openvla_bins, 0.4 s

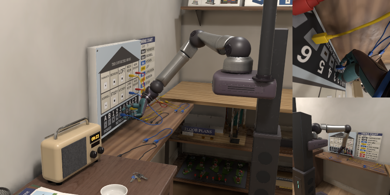R -117 88 1809, -91 17 -37, 16 99 3, 15, tips 16 25 125, 15 67 126, 6 43 74, -10 41 66, -22 40 59. Base. Camera 624, 1 -97 -24

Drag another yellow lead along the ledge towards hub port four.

161 131 119 158 124 120 45 124 132 128 128 129 128 128 128 128 128 128 128 128 128 128 128 128 128
